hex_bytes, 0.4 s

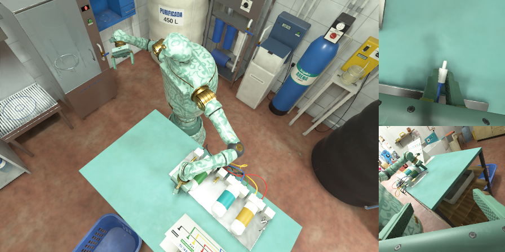R -329 969 1020, 24 31 -92, -95 29 -15, 110. L 40 1171 296, -19 96 -21, -74 -1 67, 14. Base. Camera 1186, 8 85 52, 100 -9 0

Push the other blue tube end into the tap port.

8008008008008008000008347FF745800800800FFF800800800
